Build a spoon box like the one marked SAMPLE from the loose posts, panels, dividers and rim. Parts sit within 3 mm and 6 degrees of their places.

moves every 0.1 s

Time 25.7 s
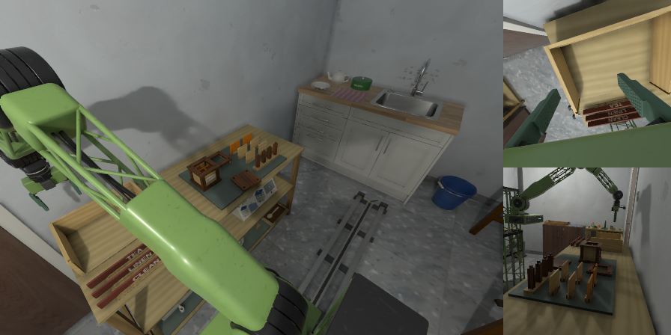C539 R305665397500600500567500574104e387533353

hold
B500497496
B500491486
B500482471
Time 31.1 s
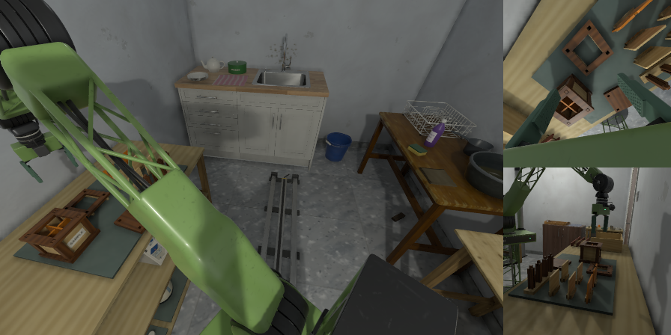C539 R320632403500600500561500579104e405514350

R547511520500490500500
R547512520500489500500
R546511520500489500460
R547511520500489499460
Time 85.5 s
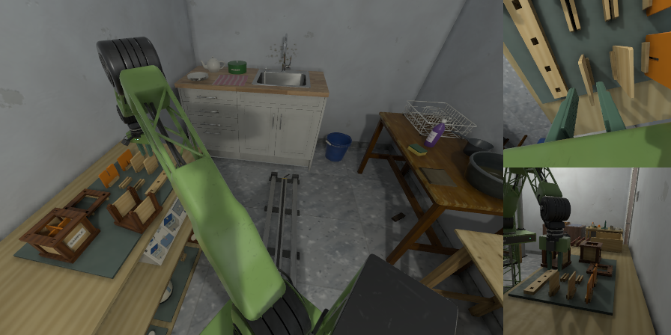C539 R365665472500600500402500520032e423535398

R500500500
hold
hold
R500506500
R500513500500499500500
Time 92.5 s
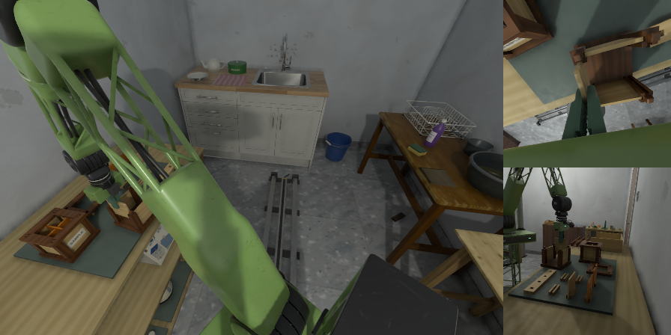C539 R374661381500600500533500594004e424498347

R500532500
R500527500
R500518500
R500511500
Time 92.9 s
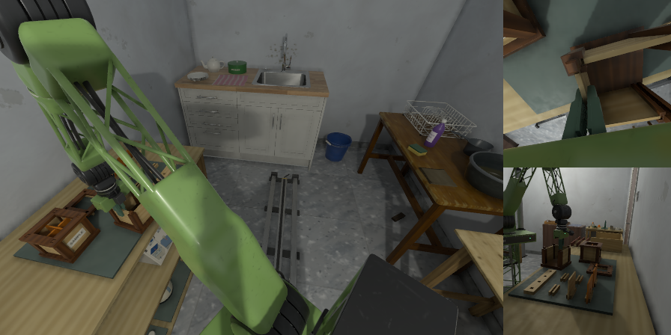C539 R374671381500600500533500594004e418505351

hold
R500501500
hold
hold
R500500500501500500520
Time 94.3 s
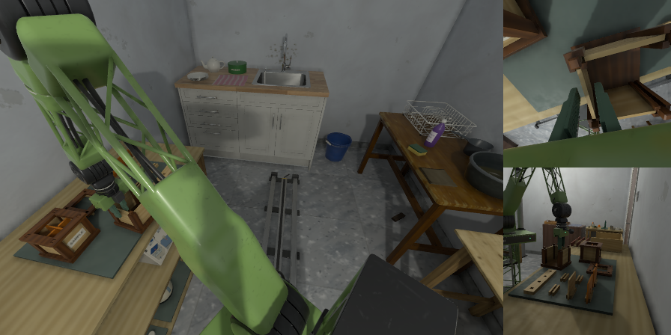C539 R374666381500600501533499594026e420502349

R497458512500496500506
R492465526500489500500
R488480539499482500500
R487493546500476500500
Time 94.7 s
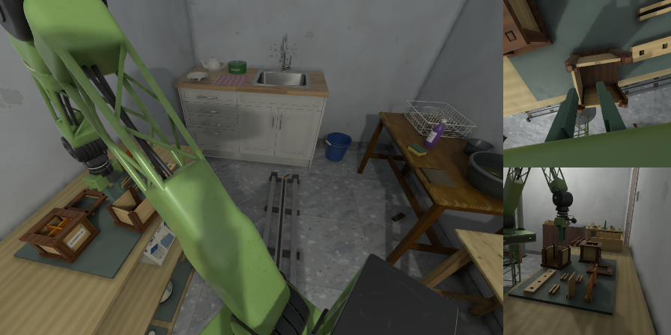C539 R371652392500600500517500598032e428497349

R486502549500473500500
R485504549500473500500
R485504550501473500500
R486504550501472500500
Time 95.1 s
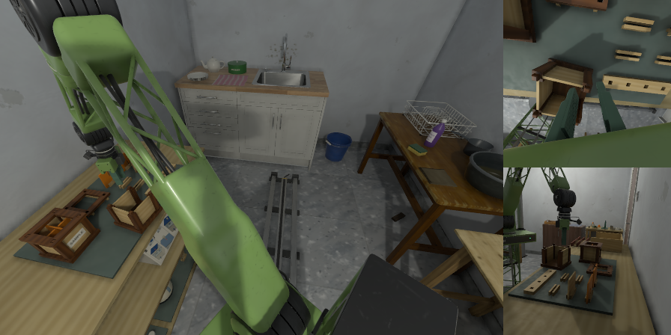C539 R364652413500600500476500597032e425505362

R486504549500472500500
R486503549500472500500
R485504549501472500500
R485505549501472501500
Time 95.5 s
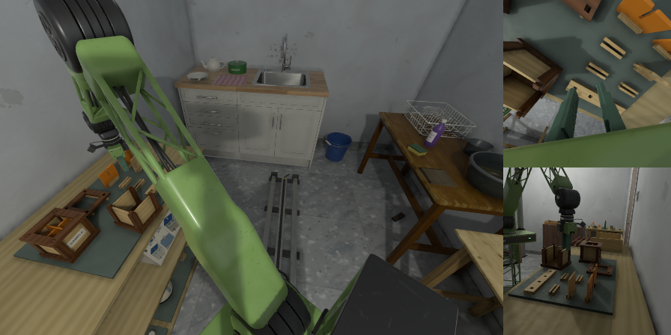C539 R358654435500600500438501578032e421516374

R486505549501472501500
R486505549501473500500
R486507549501473500500
R486510549500473500500
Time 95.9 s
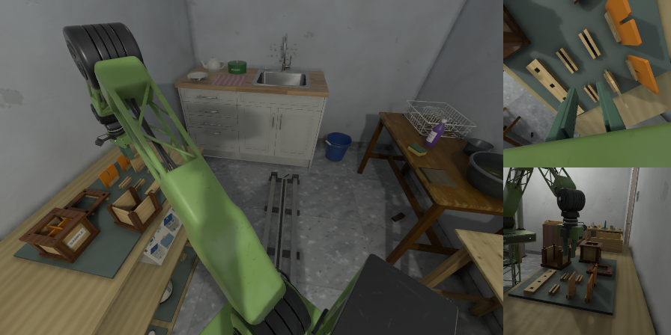C539 R352656457500600500411500546032e418529387

R487511546500477500500
R487514540501483501500
R491514529501490501500
R496514517501496500500
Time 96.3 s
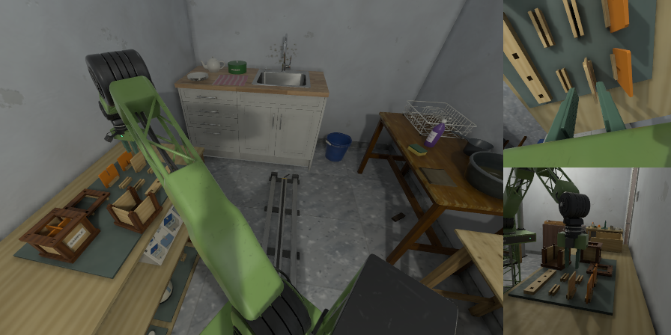C539 R347661473500600500402500522032e414543398

R498512507
R499506502
hold
hold
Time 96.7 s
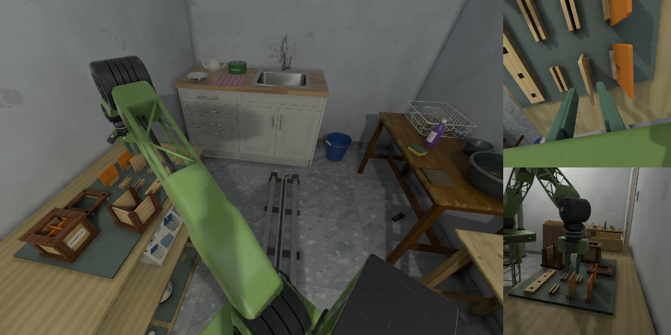C539 R347665476500600500402500520032e413546399

hold
hold
R499507500499499500500
R499514500
R500522500
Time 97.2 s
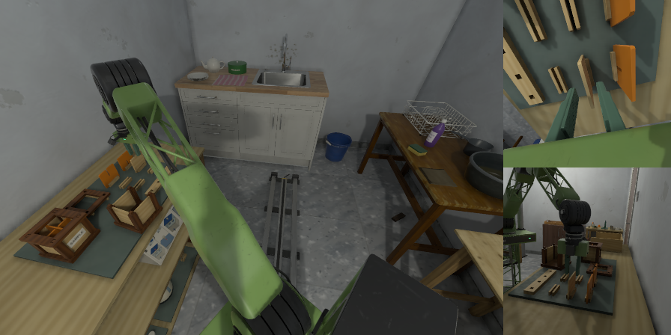C539 R346668476500600500402500519032e412548400

R500523499
R499519500
R500512500
R501504500
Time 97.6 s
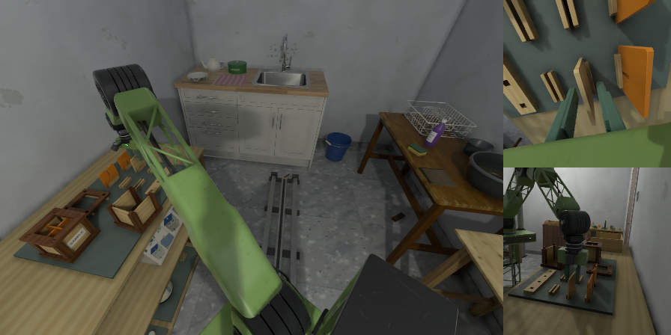C539 R346676476500600500402500519032e411552402

R500501500
hold
R500500500500500500468
hold
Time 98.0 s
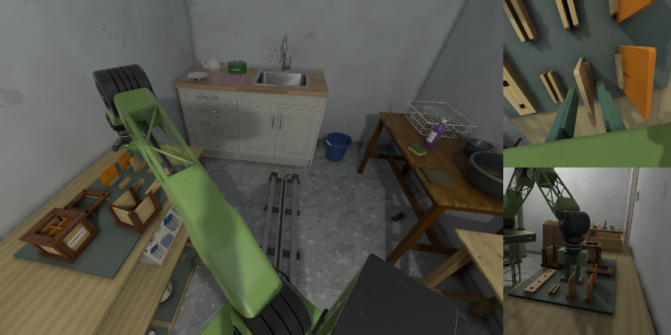C539 R346677476500600500402500519032e411552402

hold
hold
hold
hold
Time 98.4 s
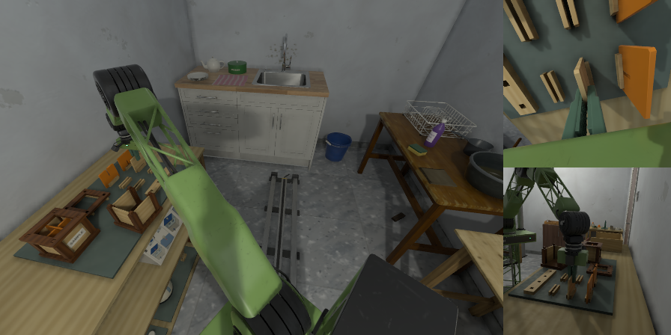C539 R346677476500600500402500519005e411552402

hold
hold
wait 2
R500492500
R501482498
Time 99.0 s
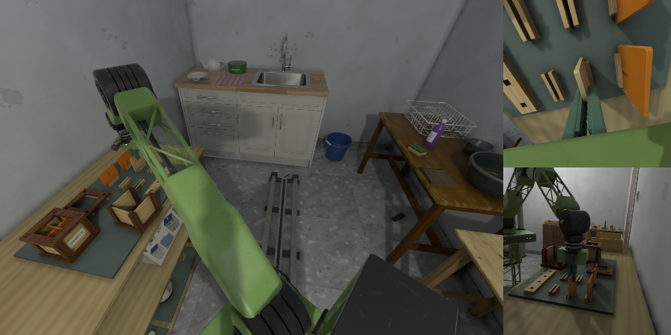C539 R346674476500600500402500519004e411552402

R505470491500504500500
R511464482499509498500
R516465474499516496500
R519474469498523495500
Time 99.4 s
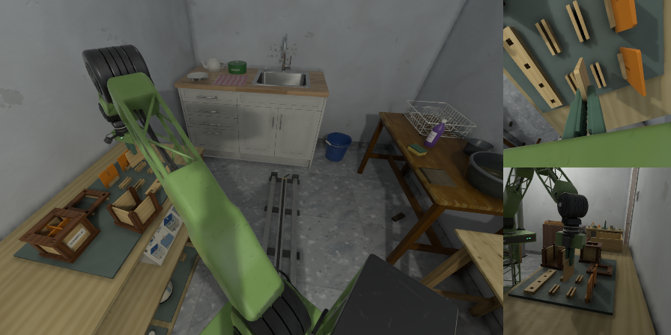C539 R351660467503600499407503537004e415539395

R521481467497527495500
R521483466496528495500
R521484465496528495500
R520486465495528495500
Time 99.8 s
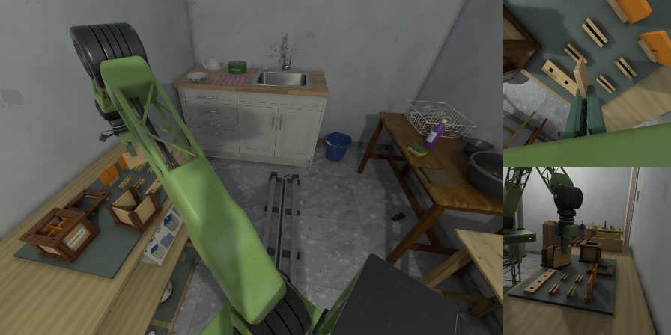C539 R361653452508599491431512571004e420527387

R520486464495528496500
R519487464495527496500
R519486463494527497500
R518487464494528498500
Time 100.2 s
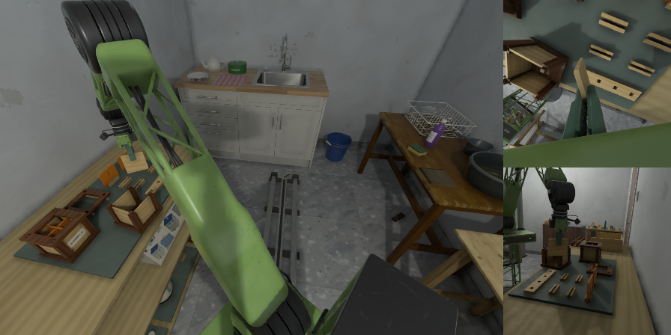C539 R369647436507598481467520592004e426517380

R519487464494528499500
R518487464493528499500
R518489464493528499500
R518490464494527500500
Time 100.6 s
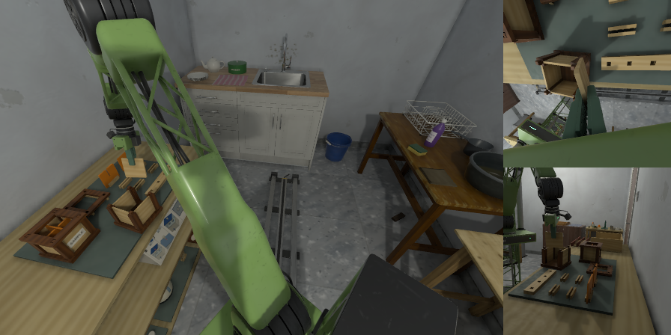C539 R377642420497596471508529595004e435506374

R518493464495524501500
R518498465495520501500
R512507477497512501500
R505514490499505500500
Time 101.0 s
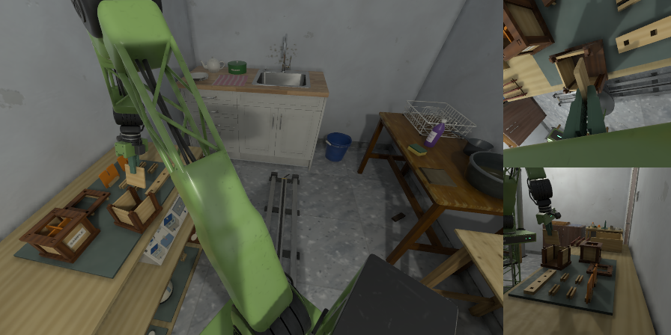C539 R383642408488594468530534589004e442499368

R501513497
R500506500
R500501500
hold
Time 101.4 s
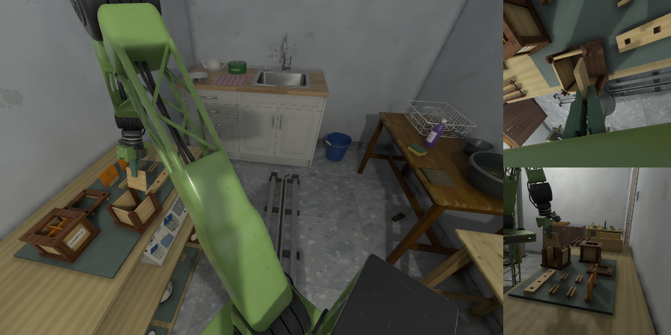C539 R383645408488594468531534589004e441500369

R500500500
hold
R500501501
R500504501
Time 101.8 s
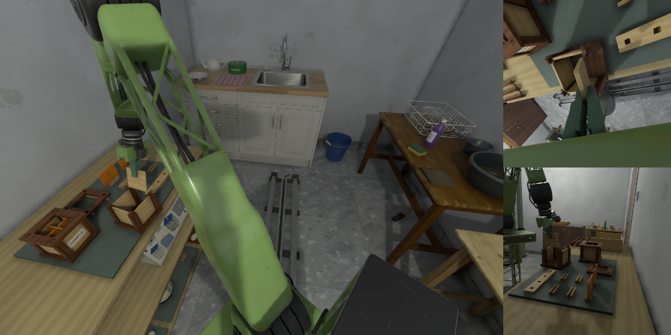C539 R383646408488594468531534589004e441500369

R500507501499499500500
R500508500
R500508501
R500506501
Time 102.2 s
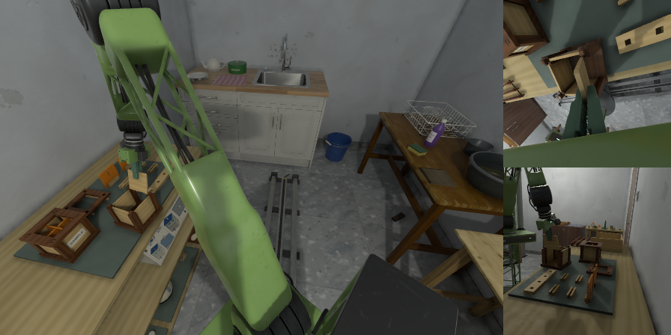C539 R383649408489594467530535589004e440502371

R501504503
R501503504
R501503503501501500500
R500503499507501498500
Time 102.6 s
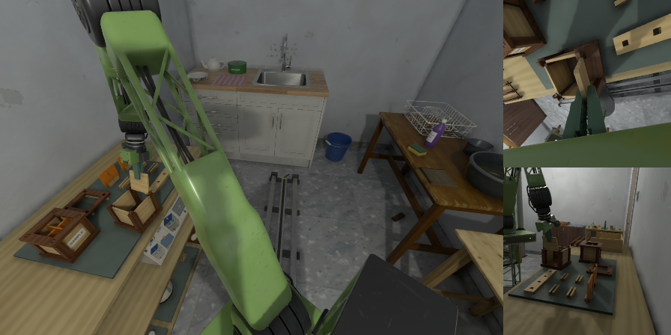C539 R384651409489594469531533589004e439503372

R499501496513500496500
R498500494515499495500
R498503495514500495500
R498504494514500495500
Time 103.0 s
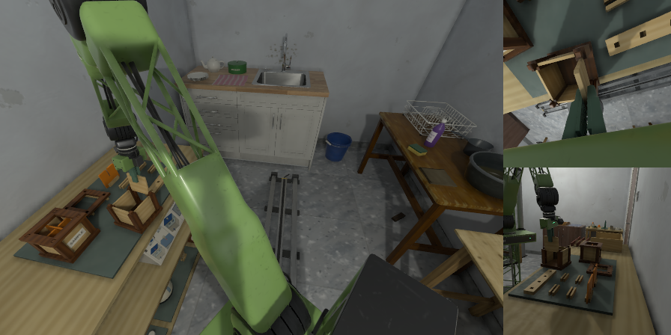C539 R383652407496599490532511594004e437499363

R498504494513500496500
R499503496508500497500
R499501499503500499500
hold
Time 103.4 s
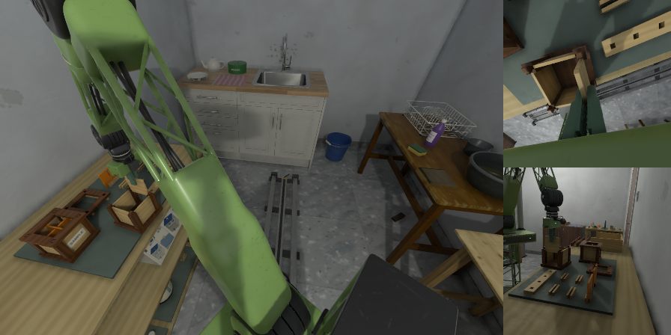C539 R382652406499600500532500595004e434497358

hold
R500508500
R501516500
R500525501
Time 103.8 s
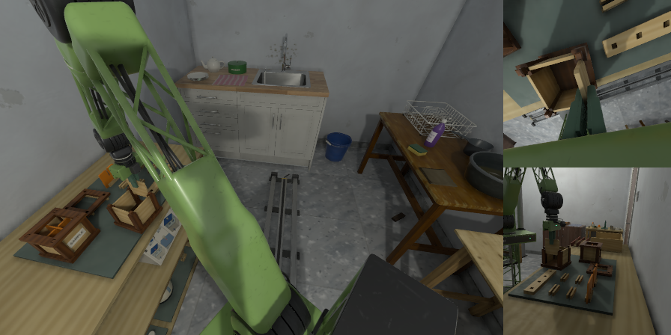C539 R382657406499600500532500595004e433499360

R500531500
R499532500
R500527500
R501518500
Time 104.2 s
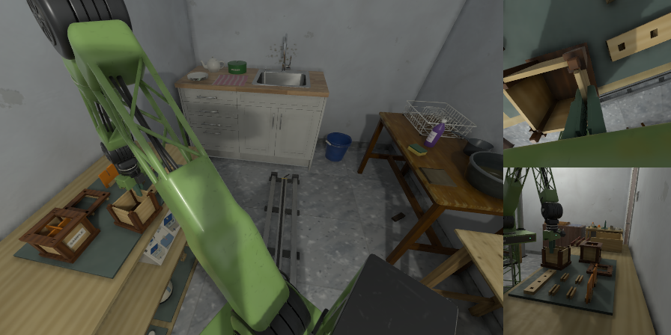C539 R382669406499600500532500595004e426506366

R500511500
R500504500
R500501500
hold
hold
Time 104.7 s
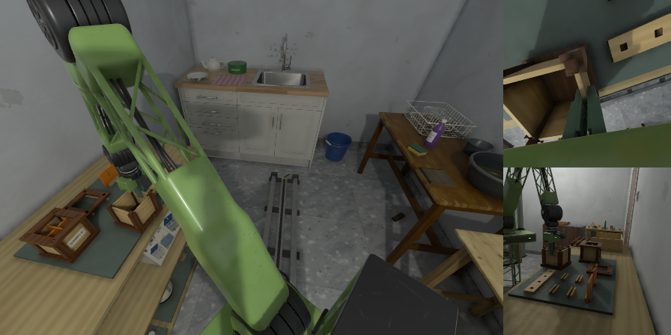C539 R382672406499600500532500595004e425508367

R500500500500500500520
hold
hold
hold
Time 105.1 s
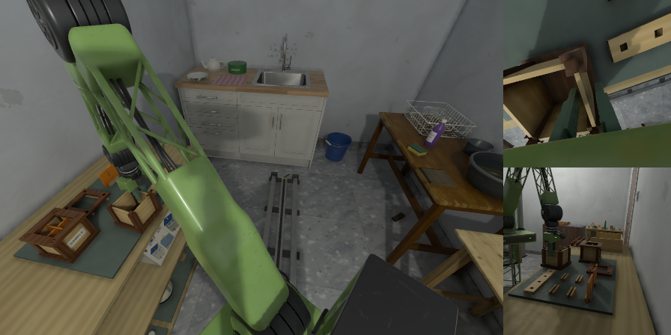C539 R382672406499600500532500595026e425508367

hold
hold
R500496500
R500488500
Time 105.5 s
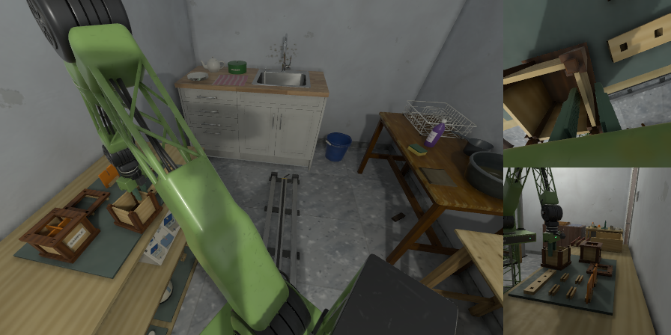C539 R382672406499600500532500595026e425508367

R499475501
R498461502500499500500
R490460507500493500506
R477471516500483500500
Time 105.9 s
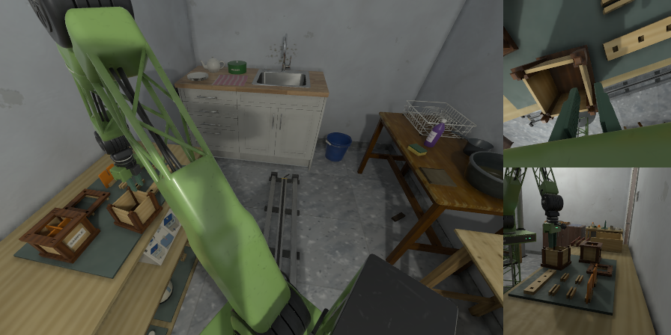C539 R380657407499600500528500596026e431501361

R468487522500476499500
R466497523500473500500
R466502522500472500500
R467503522500472500500
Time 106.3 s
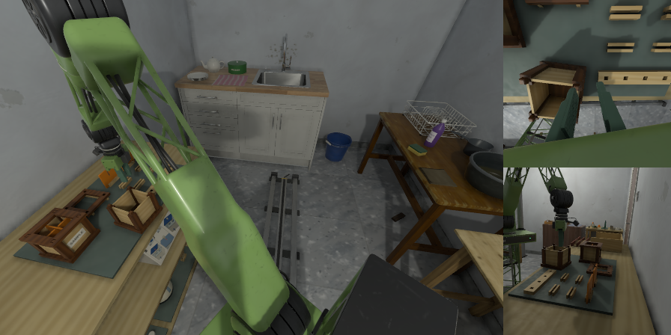C539 R366654417500600499489501599032e425506364

R467503522501472500500
R468503523501472501500
R467503523500472501500
R467503523500472500500
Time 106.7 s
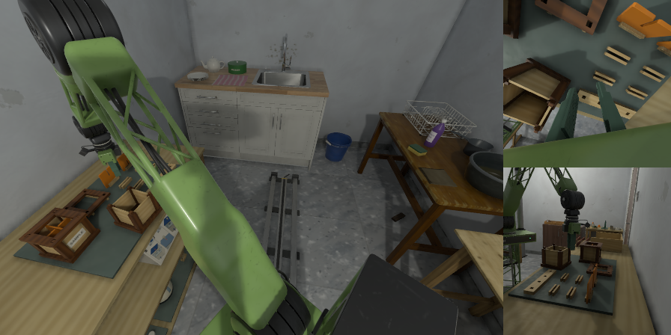C539 R352655427500600499448500586032e417515370

R467503522501472500500
R468505522501472501500
R468505522500472501500
R467506523500472500500
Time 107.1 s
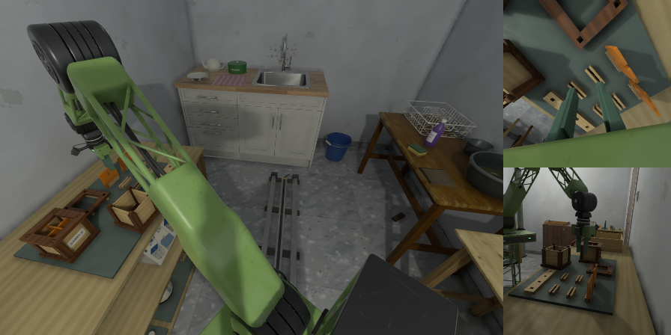C539 R339656436500600500420500560032e409527375

R468509522501473500500
R468512522501475501500
R473514518500482501500
R482517512500490500500
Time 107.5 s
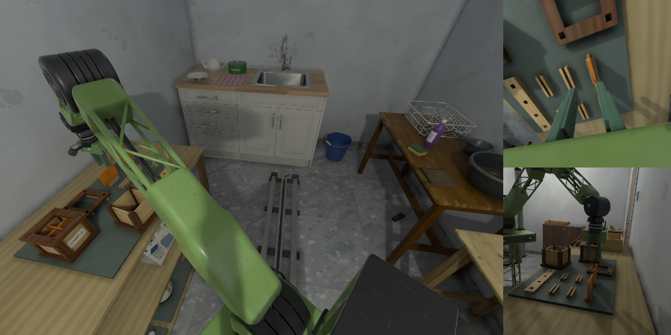C539 R325660445500600500403500525032e401541381

R491513506
R496508502501499501500
R499503500
hold
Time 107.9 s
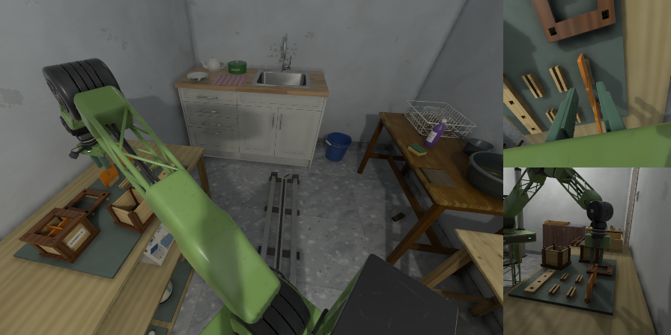C539 R321665448500600500402500519032e398545383

R500501500
hold
hold
R500506500
R501513500
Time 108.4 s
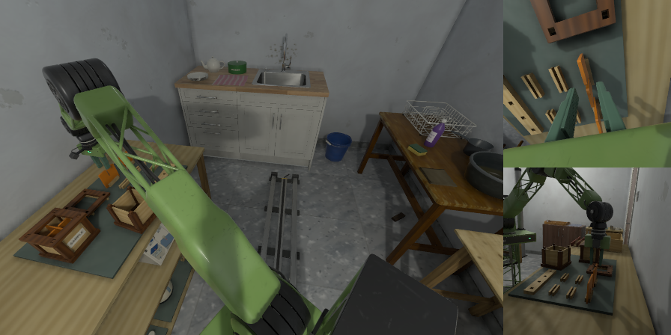C539 R321666448499600500402499519032e398545383

R500521500499500499500
R500524500
R500520500
R500511500
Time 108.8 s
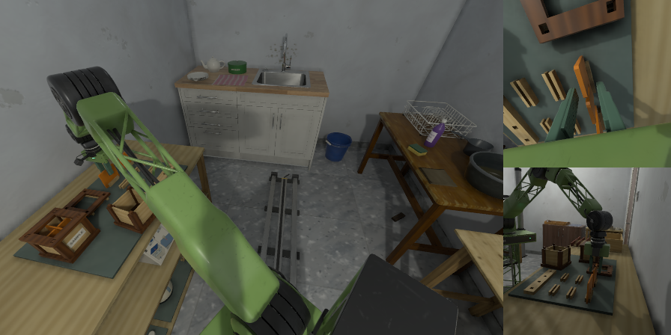C539 R322675448500600499402500519032e396550385

R500505500
hold
hold
R500499500500500500468
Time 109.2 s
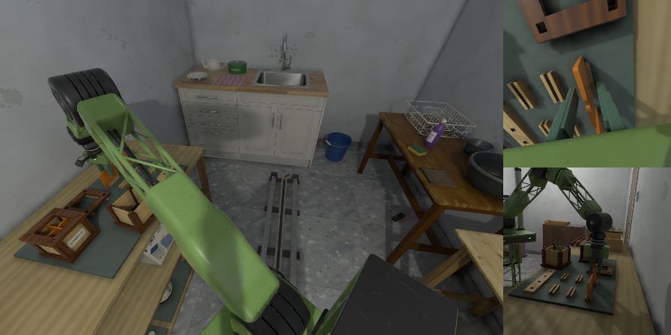C539 R322677448500600500402500519032e395551385

R500500500
hold
hold
hold
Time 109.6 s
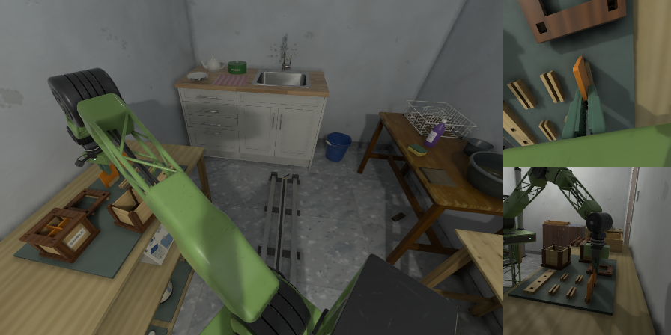C539 R322677448500600499402500519005e396551385

hold
hold
hold
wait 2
R500492500
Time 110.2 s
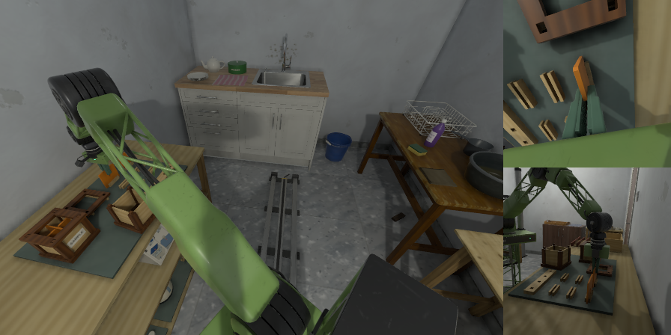C539 R322677448500600499402500519005e396551385

R501481499
R506467494500503500500
R512459489500508500500
R520460482500516500500
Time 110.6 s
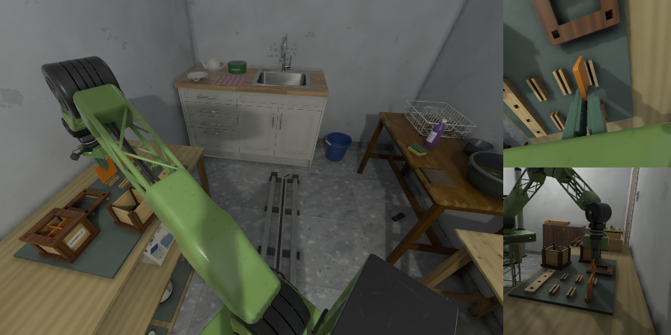C539 R324664445500600500403500525005e400541381

R525468477500524500500
R527475473500528499500
R528479472499528499500
R529483472499528500500
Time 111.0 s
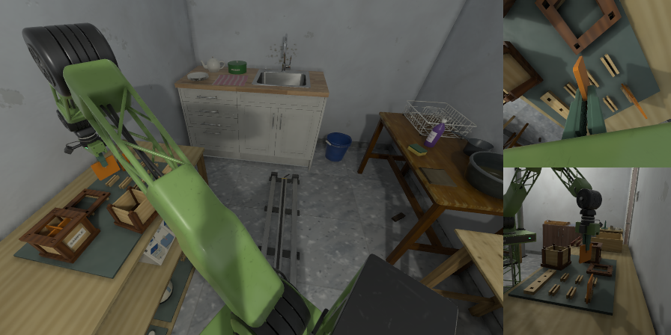C539 R336652434500600500420500560005e409524373

R531484472500529500500
R530485471500529500500
R530487471499529499500
R531488471499529499500
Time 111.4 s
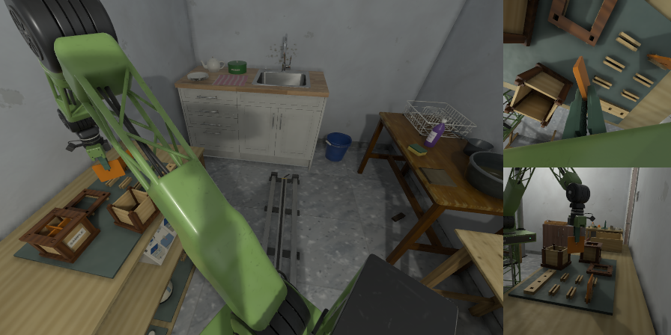C539 R347646423499600500449500586005e419510364

R531489471500528500500
R531490470500528500500
R531491470499529500500
R531492470499529500500
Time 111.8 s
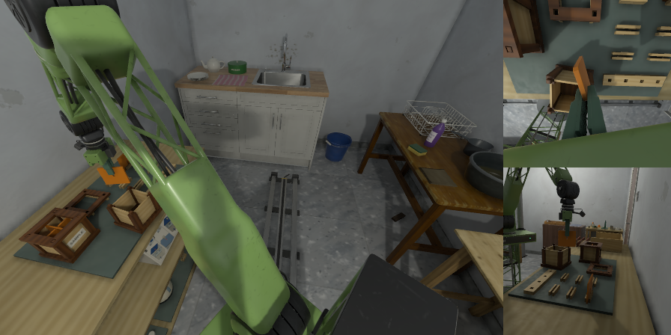C539 R361642410499600500491500600005e429499355

R532495470500527499500
R532502470500522499500
R529510472499516500500
R518516483499509500500
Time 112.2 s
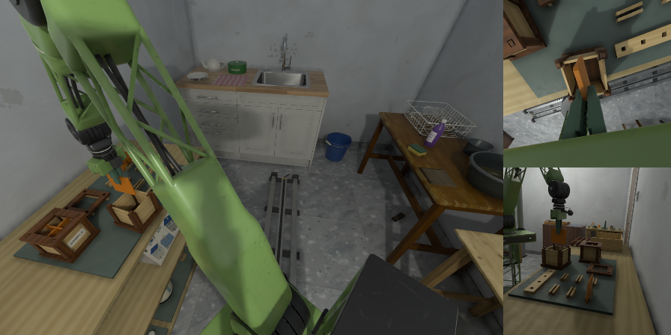C539 R376642395499600500530500595005e436492347

R506519494
R500514499
R500505500
R501501500
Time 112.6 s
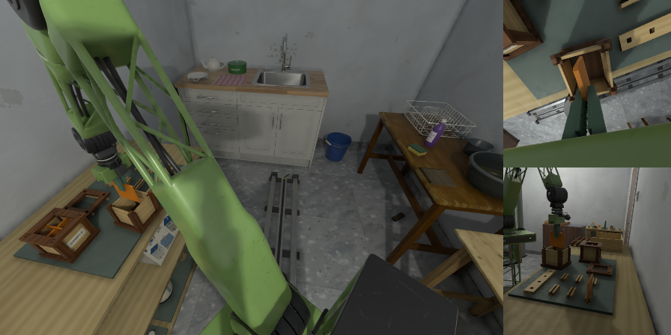C539 R378648393499600500533500595005e434493349

R500501500
hold
hold
R500504500
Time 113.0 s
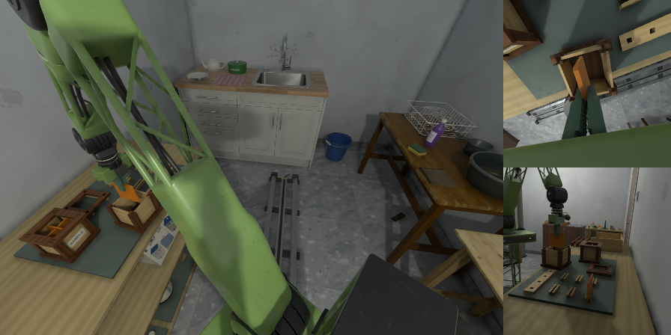C539 R378648393499600500532500595005e434493349

R500508500
R499513500
R499518500
R500527500
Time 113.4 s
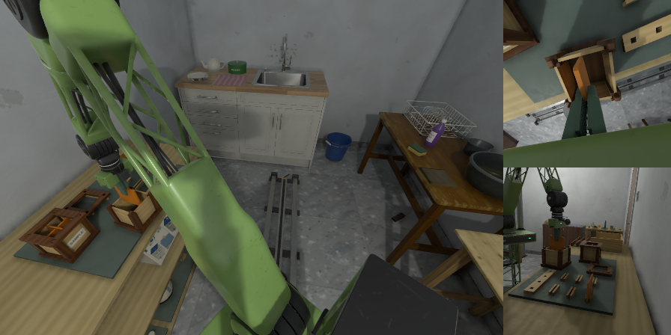C539 R378655393500600500532500595005e431496352

R500534500
R500535500
R500532500
R500523500
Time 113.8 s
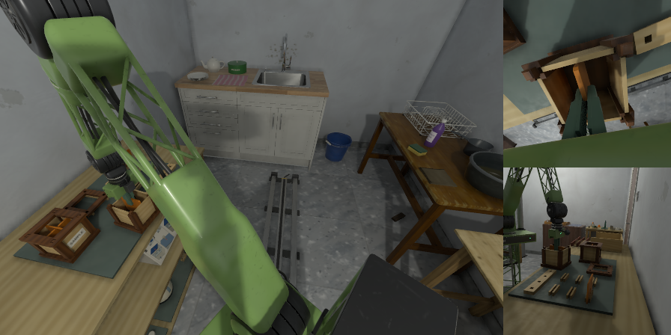C539 R378670393500600500532500595005e423504358

R500514501
R500506500
hold
hold
hold
